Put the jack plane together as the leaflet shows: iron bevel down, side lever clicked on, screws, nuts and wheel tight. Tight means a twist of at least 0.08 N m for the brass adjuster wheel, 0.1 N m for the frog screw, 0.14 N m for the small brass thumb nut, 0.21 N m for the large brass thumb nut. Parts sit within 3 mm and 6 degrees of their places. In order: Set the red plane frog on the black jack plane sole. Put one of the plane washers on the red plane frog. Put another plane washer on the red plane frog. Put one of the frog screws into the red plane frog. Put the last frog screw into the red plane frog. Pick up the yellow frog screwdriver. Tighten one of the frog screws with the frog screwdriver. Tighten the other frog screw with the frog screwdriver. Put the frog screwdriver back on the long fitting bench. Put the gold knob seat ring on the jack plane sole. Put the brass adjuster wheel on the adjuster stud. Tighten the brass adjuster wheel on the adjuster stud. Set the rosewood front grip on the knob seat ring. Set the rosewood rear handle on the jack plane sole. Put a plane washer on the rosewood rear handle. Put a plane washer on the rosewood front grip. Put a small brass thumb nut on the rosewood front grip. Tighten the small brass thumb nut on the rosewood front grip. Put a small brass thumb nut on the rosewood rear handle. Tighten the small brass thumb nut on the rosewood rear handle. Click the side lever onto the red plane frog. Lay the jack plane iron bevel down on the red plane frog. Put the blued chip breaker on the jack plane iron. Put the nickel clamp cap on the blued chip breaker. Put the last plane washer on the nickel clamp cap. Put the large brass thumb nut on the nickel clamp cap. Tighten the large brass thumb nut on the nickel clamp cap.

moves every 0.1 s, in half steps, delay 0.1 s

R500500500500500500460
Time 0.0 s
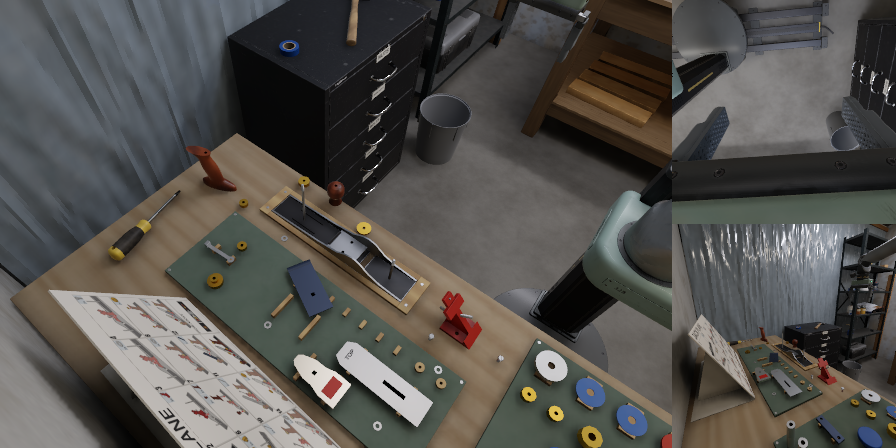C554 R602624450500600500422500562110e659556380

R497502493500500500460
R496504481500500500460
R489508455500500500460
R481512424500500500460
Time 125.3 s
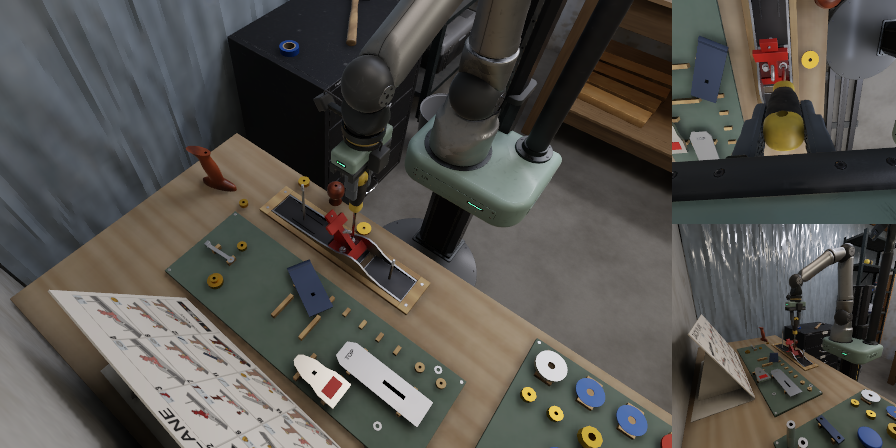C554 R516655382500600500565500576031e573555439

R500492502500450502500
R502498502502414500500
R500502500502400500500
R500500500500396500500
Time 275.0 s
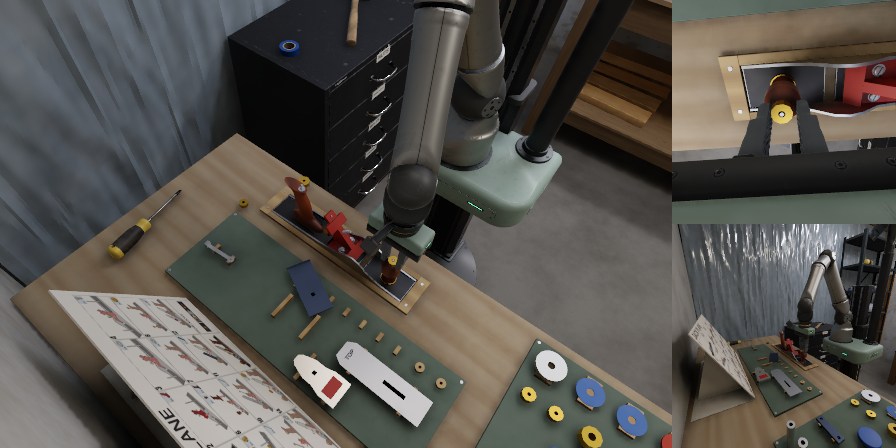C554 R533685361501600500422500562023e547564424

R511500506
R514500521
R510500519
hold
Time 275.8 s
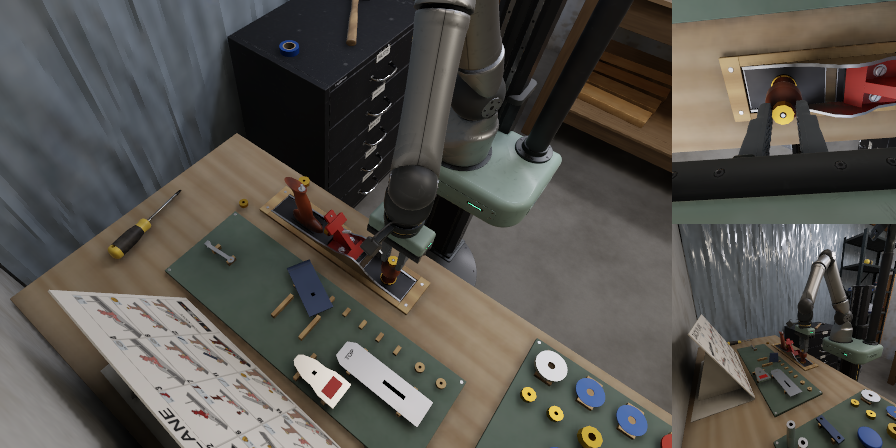C554 R535685362500600500422500562022e549563425

R498500502500500500493
hold
R498500502500500500493
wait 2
R498500502500536500500
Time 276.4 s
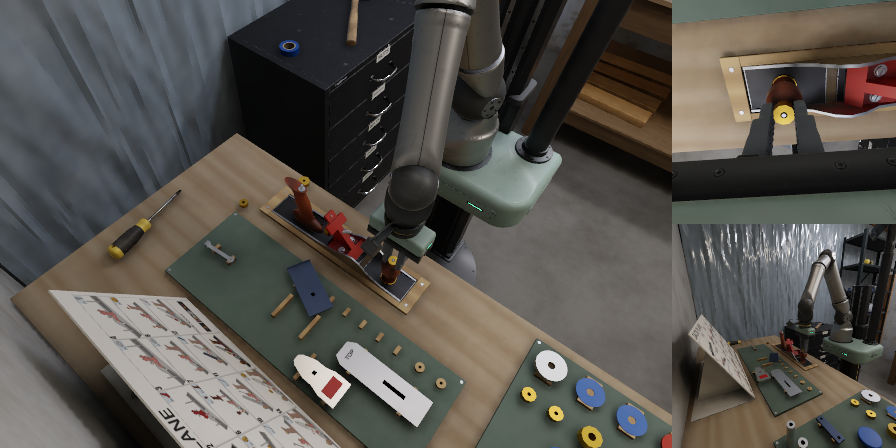C554 R535685362500600500422500562018e549563425

R498500502500572500500
R498500500500584500500
R498500502500580500500
R500500502500552500500
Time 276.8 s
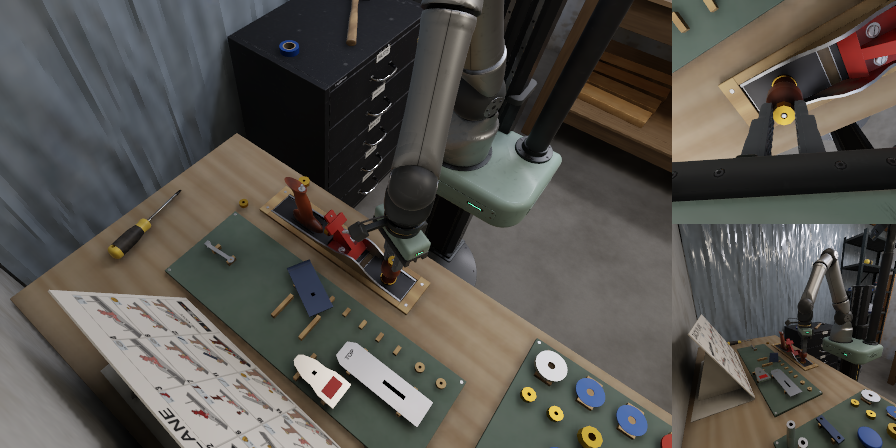C554 R535685361500600500460500592020e552563423

hold
hold
R500500502500502500514
R500500502500502500510
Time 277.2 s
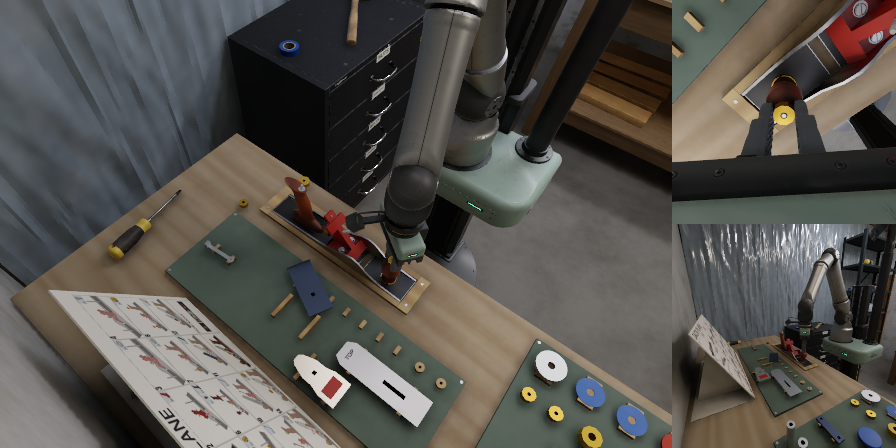C554 R535685361500600500474500597020e553562423

hold
hold
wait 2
R500472500
R495446503
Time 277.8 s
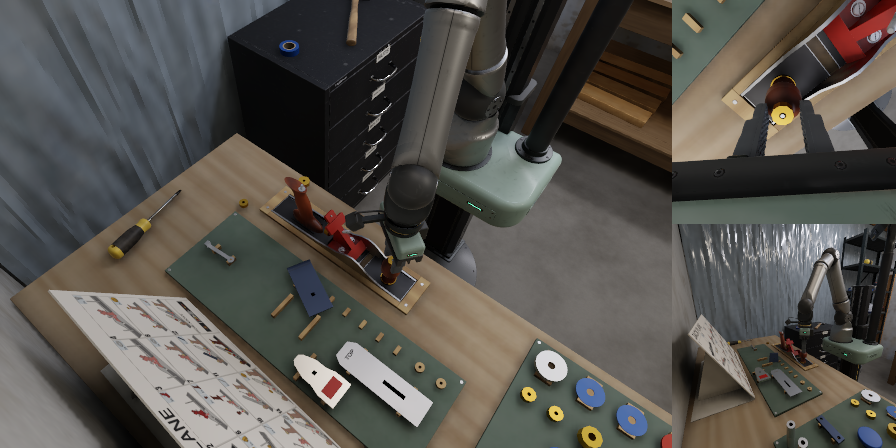C554 R535685362500600500475500597030e553562423

R470444518
R438456534
R419470546
R413484551502498500500
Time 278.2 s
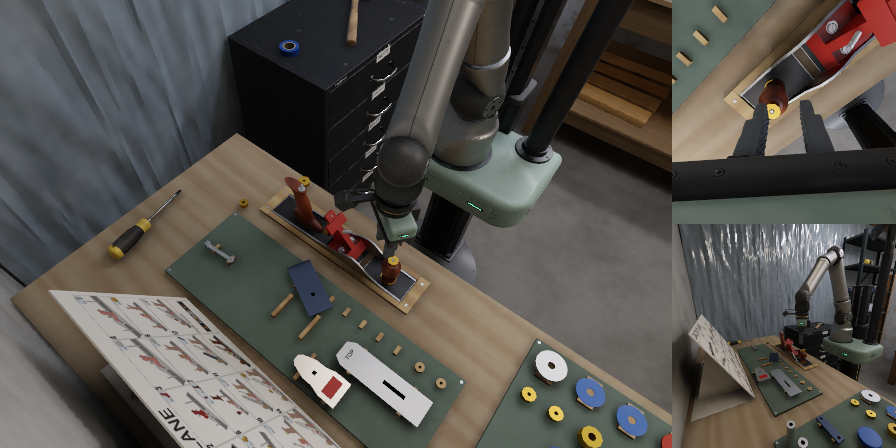C554 R528674366500600499475501597030e559559430

R409490552e475502521
R409490554
R409488554500500500500
R409490552
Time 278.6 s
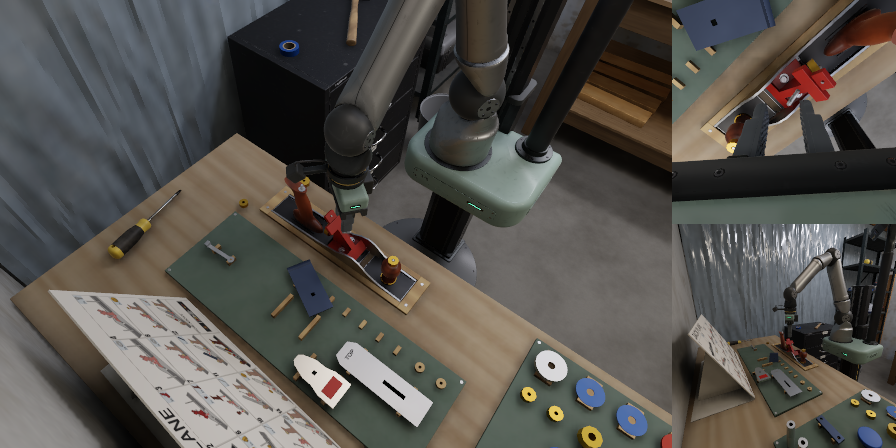C554 R508671378500600500474500597030e554560435

R409490552500498500500
R409488552
R409488552
R409490552
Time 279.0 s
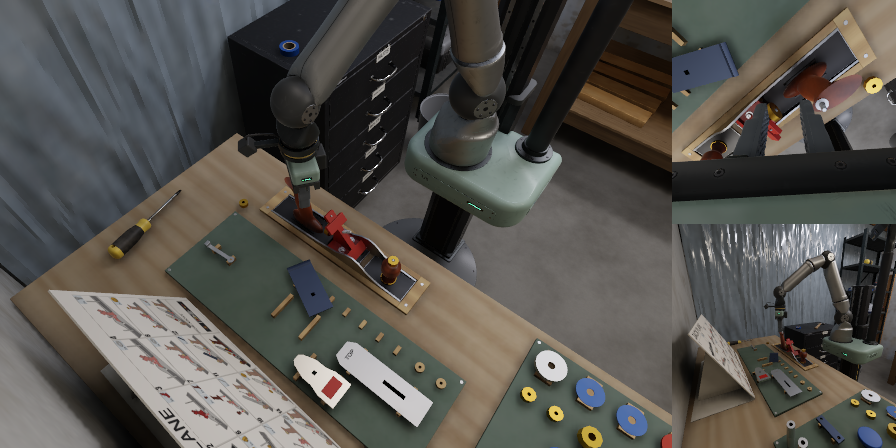C554 R487668389501600500473500596030e547562438

R409490552500498502500
R409494552e450524522
R411510552
R418530548
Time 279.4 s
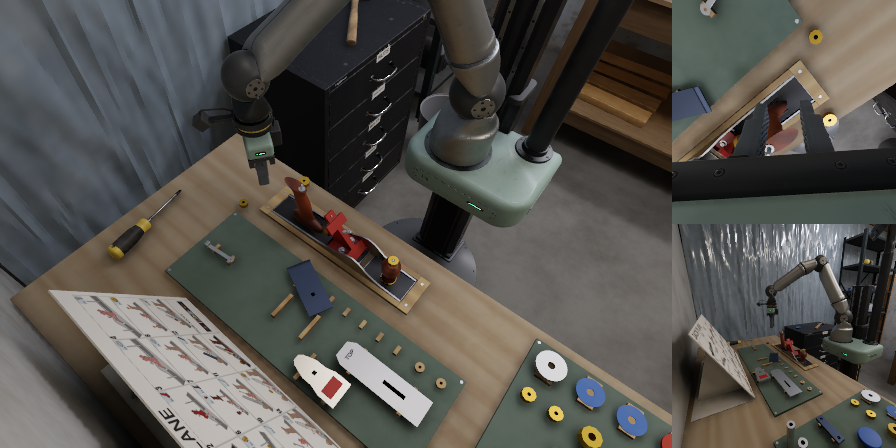C554 R467666401500600500472500596030e537566442

R444560533
R470586518
R487596505
R496588499
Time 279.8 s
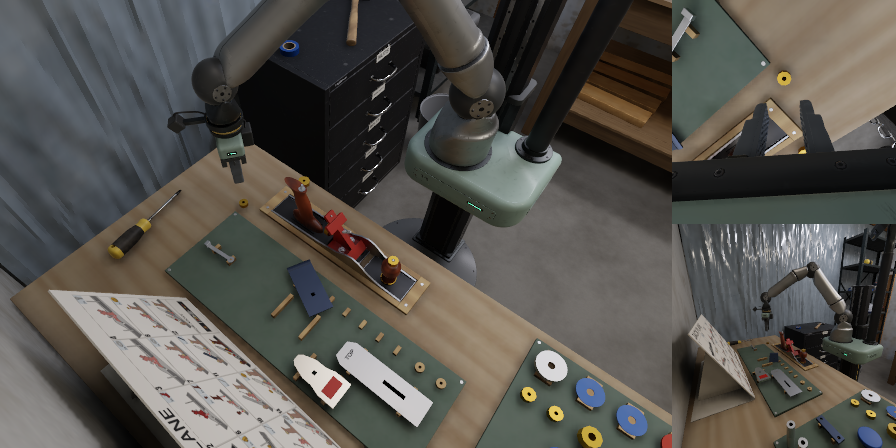C554 R454679409500600500472501596030e524574443

R500560498
R502532500
R502512502
hold
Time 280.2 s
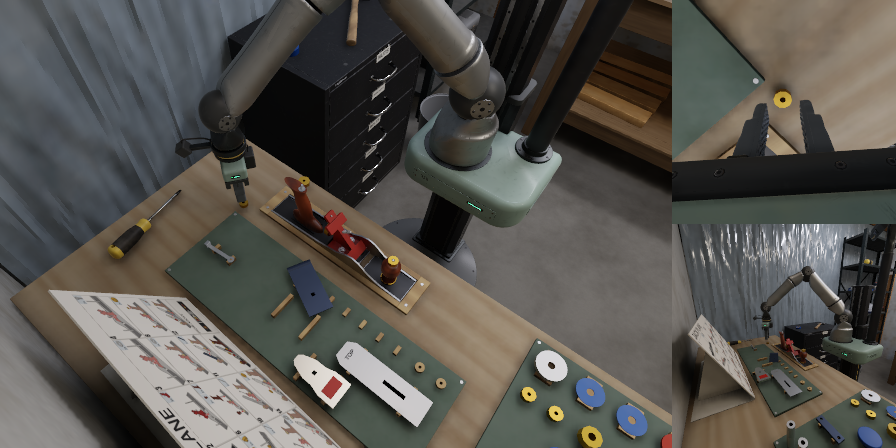C554 R453693409500600500472500596030e518580442

hold
hold
R500518498500498500500
R503536497
R503536497
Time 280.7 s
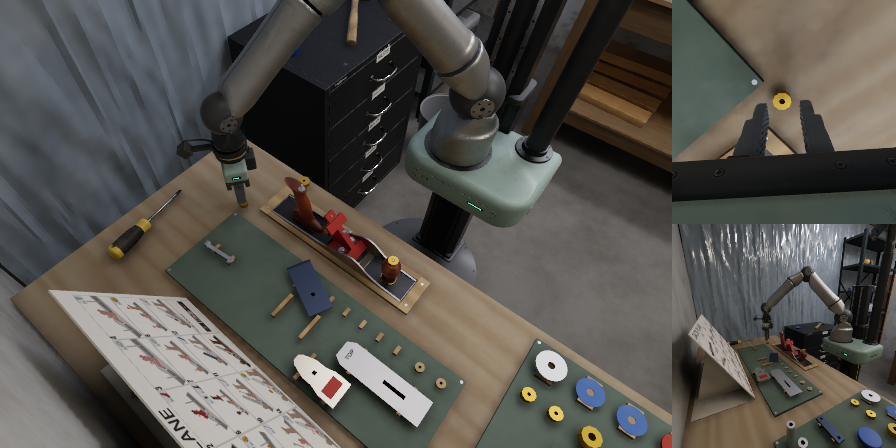C554 R453695409500600500472500596030e517580442

R502526498
R500518500
R500514500
Re493504505
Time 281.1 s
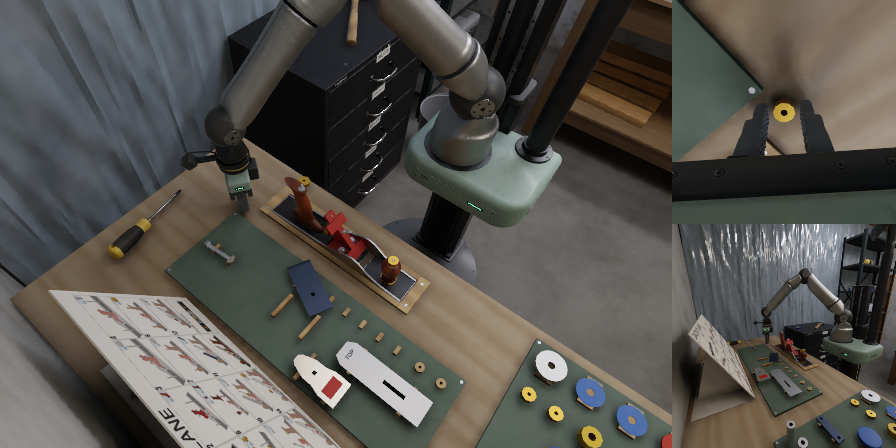C554 R454701409500600500471500596030e514583440

hold
hold
R500500500502500500470
R500500500
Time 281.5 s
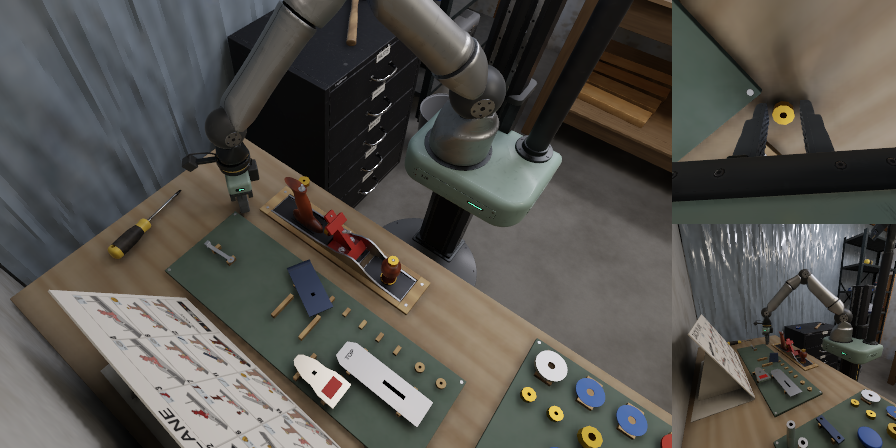C554 R454702409500600500471500596030e513583441

R500500500500500500500
R500500500
hold
hold
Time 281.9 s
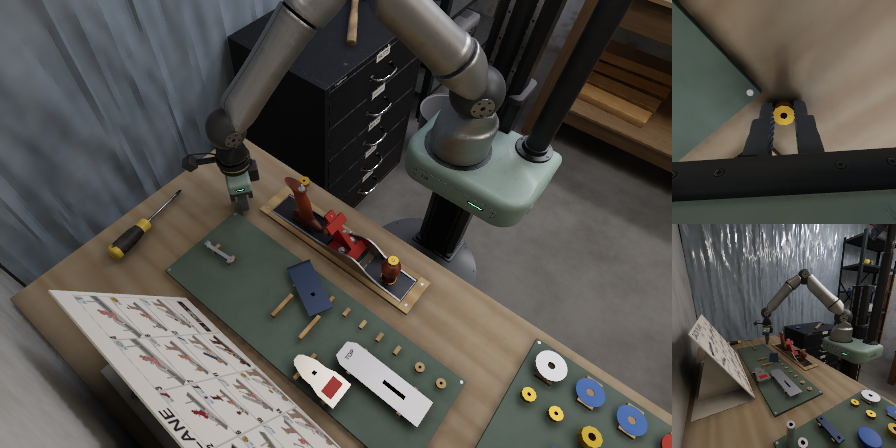C554 R454702409500600500471500596018e514583441

R500468500
R502436498
R517416496500494500500
R533412491500484498500
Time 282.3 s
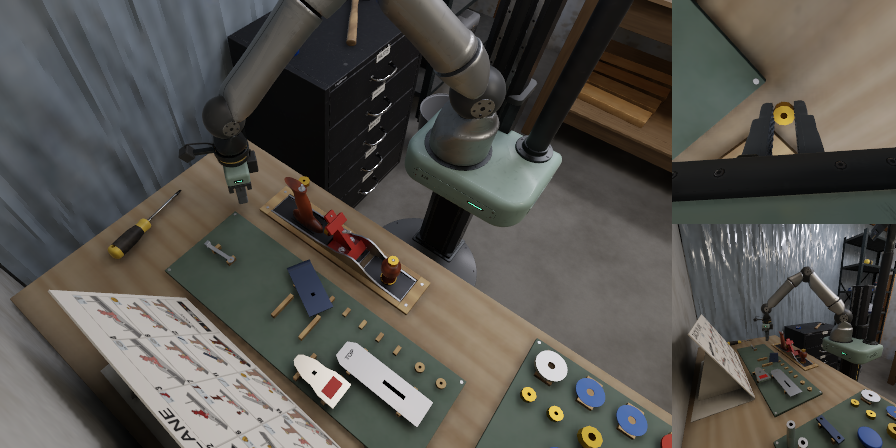C554 R455693408500600500471500596018e517580441

R555420483500472498500
R572430479500462500500
R581434476500460500500
R581436476500460500500
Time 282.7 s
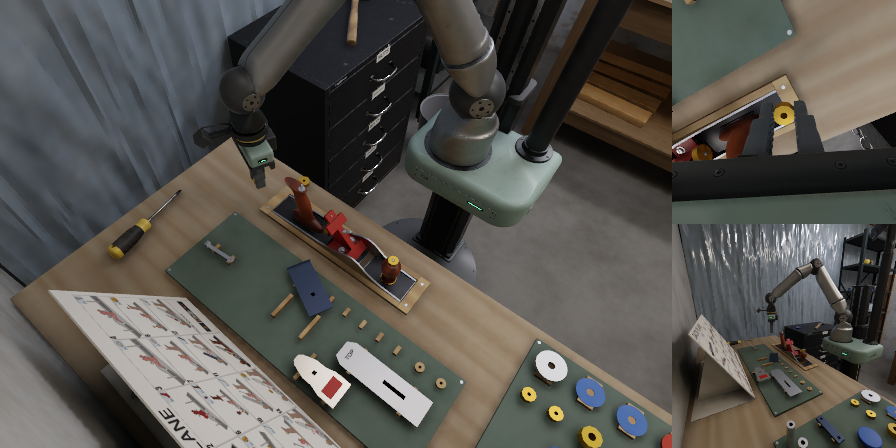C554 R468675404499600500449500586018e531569443

R579440476500458498500
R578446478500460498500
R561478482500470500500
R541514488500480500500
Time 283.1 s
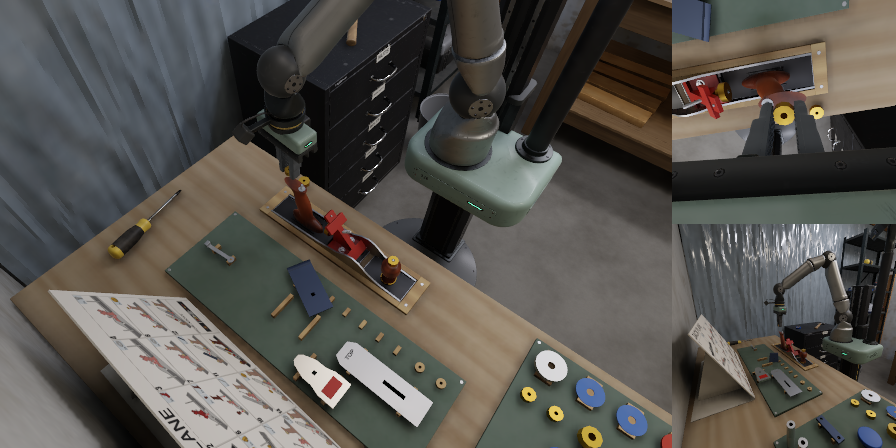C554 R485663399499600500426499567018e549560443

R518528494500490498500
R505522497
R500512498
hold
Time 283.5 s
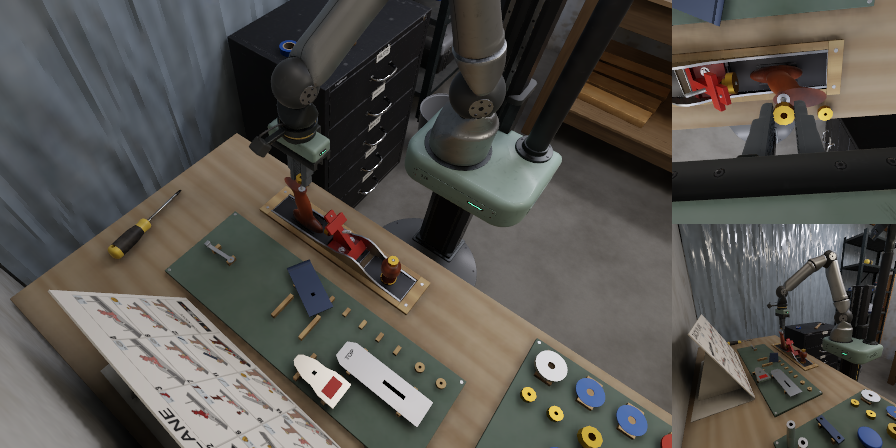C554 R489668398500600500422500562018e550560443

hold
hold
R500504502
R502510502
R502512502500500498500e489506506
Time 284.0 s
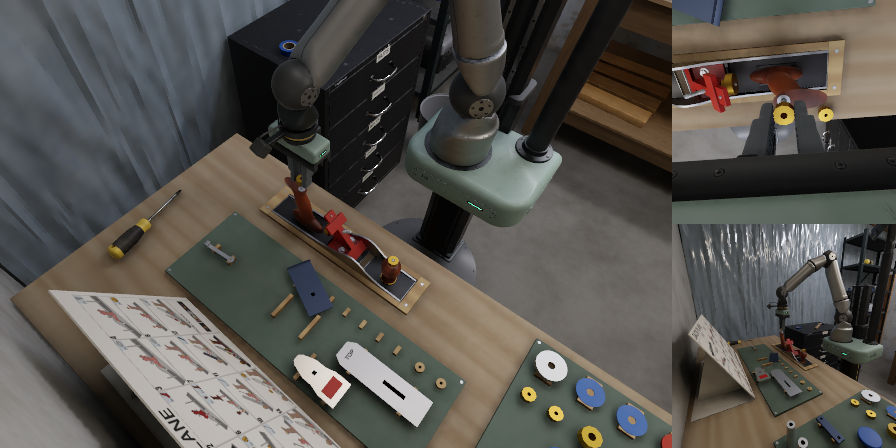C554 R489669398500600500422500562018e550560443

R500514500
R500516500
R502514500
R500508502
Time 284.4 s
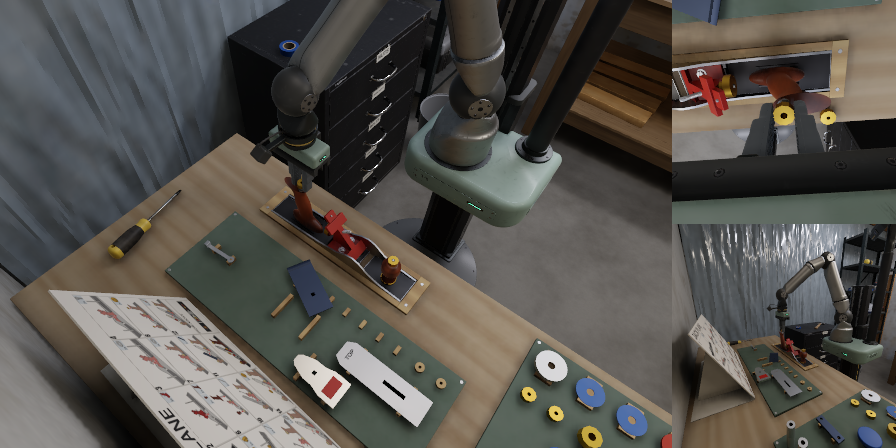C554 R489672398500600500422500562018e547561443

hold
hold
R500502502500500500514
R500502502502500500505
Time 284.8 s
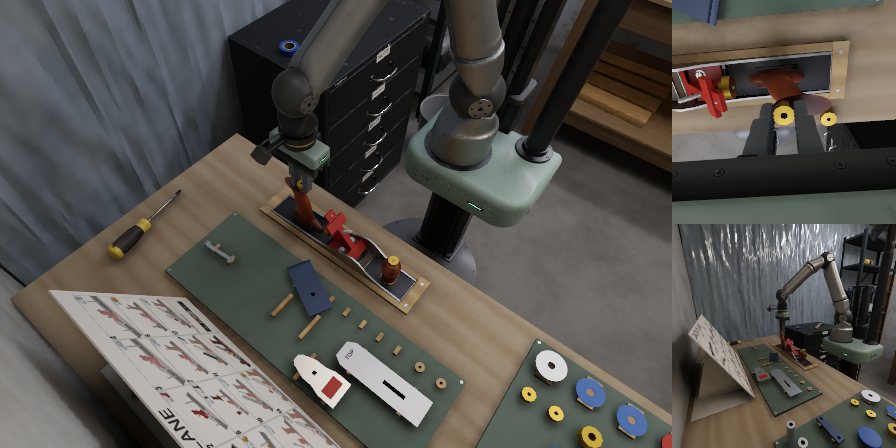C554 R489673398500600500422500562018e547561443

R500500500
R500498498500500500500
R500500500
hold
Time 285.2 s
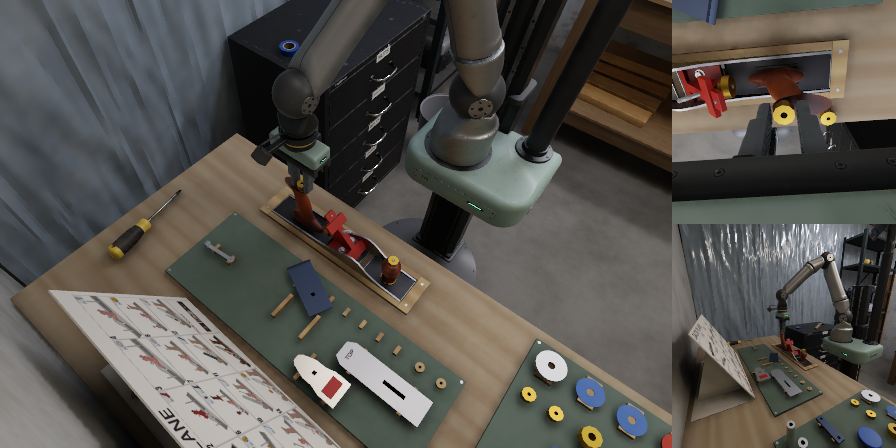C554 R489673398500600501422500562023e547561443

hold
hold
R512498509
R521498519498500502500
R510498519
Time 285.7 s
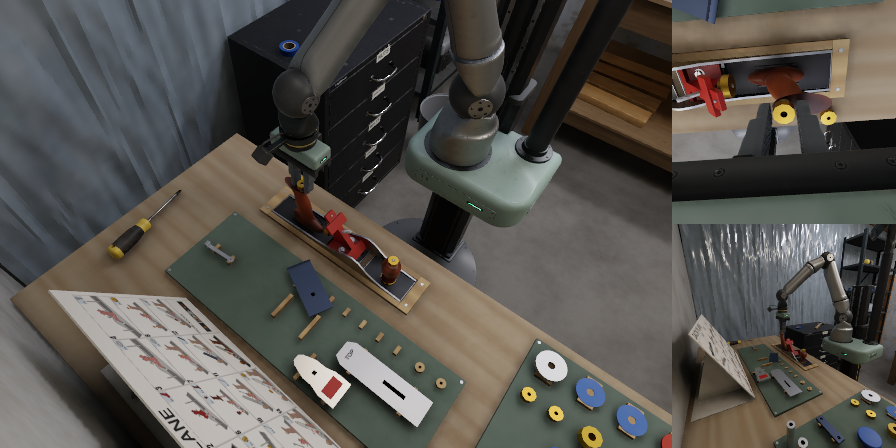C554 R490673399500600501422500562023e548561443

R492500509500500500500
R474502480
R466500458
R475500464
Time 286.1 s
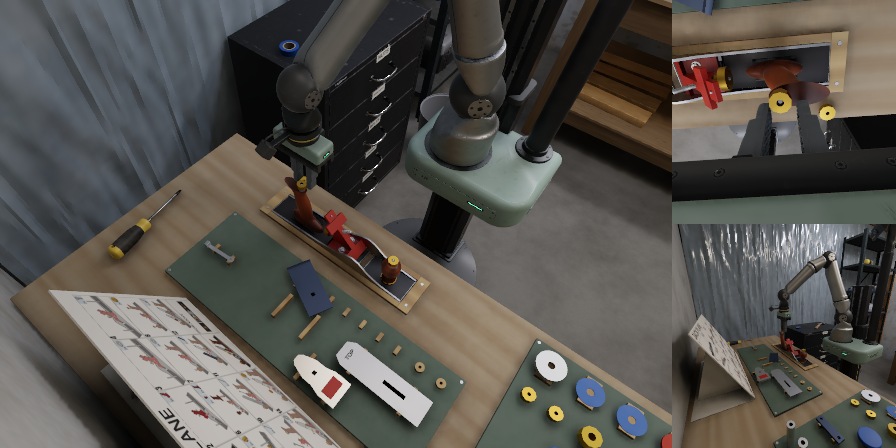C554 R490673400500600500421500562023e548561444

R501500486
R527500518
R534502540
R523500536
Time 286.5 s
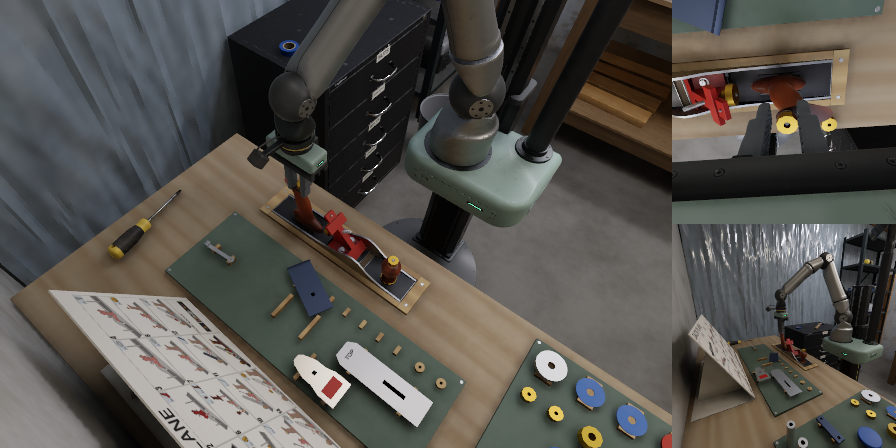C554 R489673397500600500422500562023e547561443

R499500514
R473502482
R464500459
R477500464
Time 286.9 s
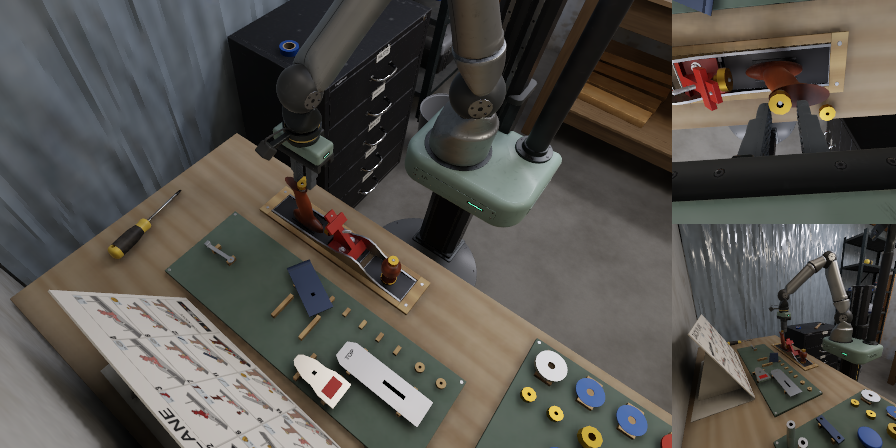C554 R490673400500600500421500562024e548561443

R501500486
R525500516
R535502538
R523500538
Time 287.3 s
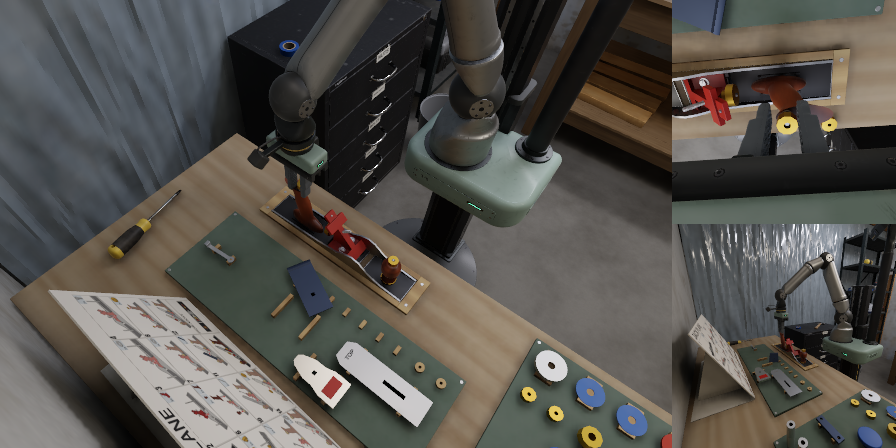C554 R488673397500600500422500562023e547561442

R499500516
R473502482
R464500459e452518494
R475500464
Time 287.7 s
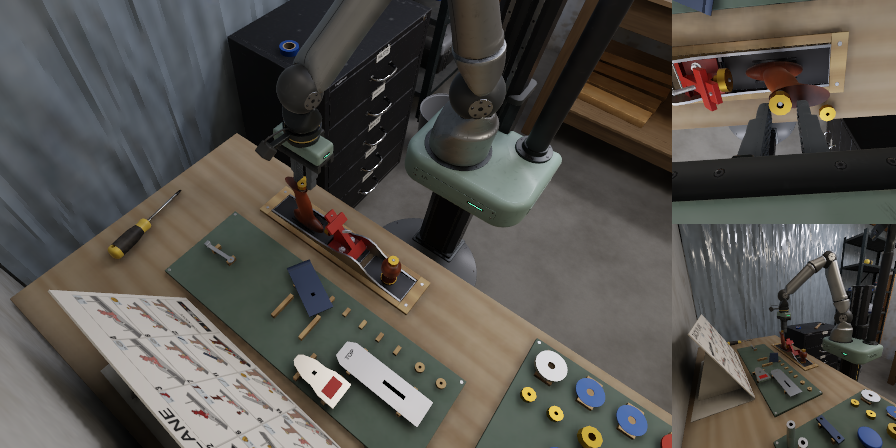C554 R490673400500600500421500562024e548561443

R501500486
R527500516
R534500540
R523500538
